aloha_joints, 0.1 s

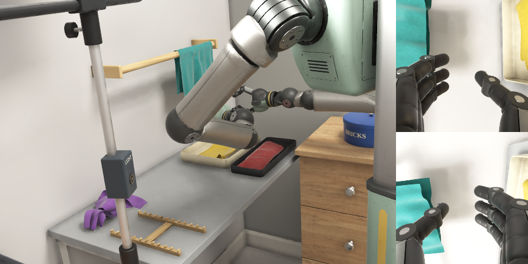R joints 9 19 -20 92 -4 -11 -158, 712 -143 954, 93 33 -14, -14 -3 -99, 36, tips 0 -28 145, 23 26 147, 0 26 147, -23 26 147. L joints 41 28 -96 97 64 -40 35, 635 49 956, 98 -15 -14, -14 2 -99, 36, tips 0 28 145, 23 -26 147, 0 -26 147, -23 -26 147. Torso joints 802. Base. Camera -634 922 1393, 80 -51 -31, -56 -82 -9
[0.723, 0.488, -1.674, 1.691, 1.113, -0.694, 0.617, 0.28, 0.000, 0.028, 0.145, 0.023, -0.026, 0.147, 0.000, -0.026, 0.147, -0.023, -0.026, 0.147, 0.156, 0.327, -0.357, 1.608, -0.063, -0.195, -2.757, 0.28, 0.000, -0.028, 0.145, 0.023, 0.026, 0.147, 0.000, 0.026, 0.147, -0.023, 0.026, 0.147, 0.802, 0.000, 0.000, 0.000]

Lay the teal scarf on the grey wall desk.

[0.689, 0.409, -1.694, 1.571, 1.274, -0.560, 0.561, 0.28, 0.000, 0.028, 0.145, 0.023, -0.026, 0.147, 0.000, -0.026, 0.147, -0.023, -0.026, 0.147, 0.161, 0.328, -0.409, 1.546, 0.048, -0.005, -2.762, 0.29, 0.000, -0.028, 0.145, 0.023, 0.026, 0.147, 0.000, 0.026, 0.147, -0.023, 0.026, 0.147, 0.801, 0.000, 0.000, 0.000]
